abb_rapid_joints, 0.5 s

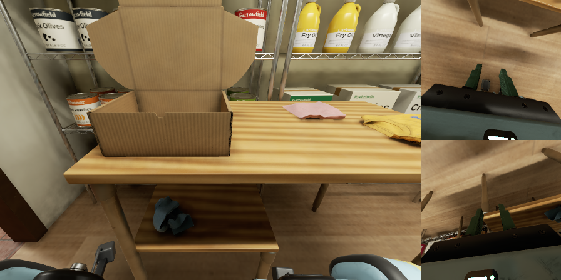R joints 106 39 -83 136 -137 101 -85, 465 -139 543, 39 -4 -92, 9 100 -1, 35. L joints 94 38 -61 144 60 -115 88, 399 154 581, 18 0 -98, -1 -100 0, 40. Torso joints 111. Base. Head 0 28. Camera 307 0 1016, 88 0 -47, 0 -100 0
T_ROB_R: MoveAbsJ [106.0,38.9,-83.2,135.6,-137.1,100.8,-84.7], vmax, fine, tool0;
T_ROB_R: g_MoveTo 34.9;
T_ROB_L: MoveAbsJ [93.7,38.5,-61.2,144.0,59.7,-114.9,88.0], vmax, fine, tool0;
T_ROB_L: g_MoveTo 39.6;
Set_torso [110.5];
Set_base [0.0,0.0,0.0];
Set_head [0.1,28.1];

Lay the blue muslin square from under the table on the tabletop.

T_ROB_R: MoveAbsJ [106.8,29.4,-87.3,124.7,-149.4,97.3,-86.6], vmax, fine, tool0;
T_ROB_R: g_MoveTo 31.9;
T_ROB_L: MoveAbsJ [93.7,38.5,-61.1,144.0,59.7,-114.8,88.0], vmax, fine, tool0;
Set_base [0.2,-0.2,0.0];
